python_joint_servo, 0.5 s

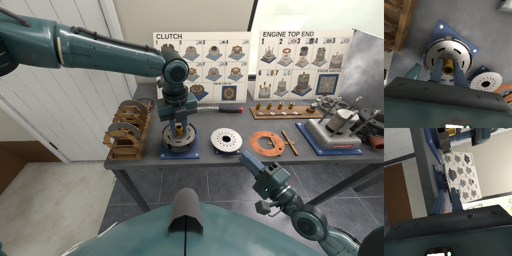R joints -34 42 -11 131 60 6 -123, 372 -179 29, 87 49 0, 1 -1 100, 16. L joints 110 15 -116 92 111 -70 89, 455 31 74, -1 0 -100, 33 -94 0, 25. Torso joints 325. Base. Camera 110 -2 435, 70 -2 -72, -3 -100 0
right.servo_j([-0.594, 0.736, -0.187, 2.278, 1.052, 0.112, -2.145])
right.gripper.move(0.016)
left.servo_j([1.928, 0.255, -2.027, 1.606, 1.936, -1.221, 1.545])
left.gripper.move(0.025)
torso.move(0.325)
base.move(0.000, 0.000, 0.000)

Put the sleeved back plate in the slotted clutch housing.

right.servo_j([-0.592, 0.747, -0.193, 2.279, 1.103, 0.121, -2.192])
left.servo_j([1.909, 0.242, -2.065, 1.606, 1.922, -1.173, 1.549])
left.gripper.move(0.000)
